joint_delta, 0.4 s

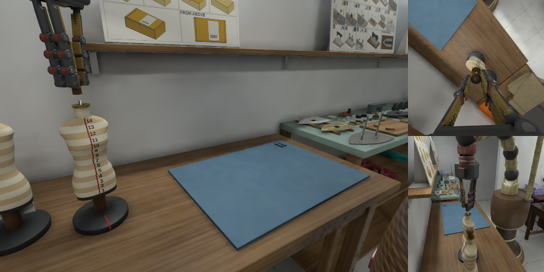R joints -36 33 14 58 0 74 -5, 623 432 325, 1 1 -100, -65 76 0, 25. Torso joints 180. Camera 148 473 355, 76 -55 -34, -58 -81 1

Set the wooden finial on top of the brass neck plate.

R500493510514500482500495
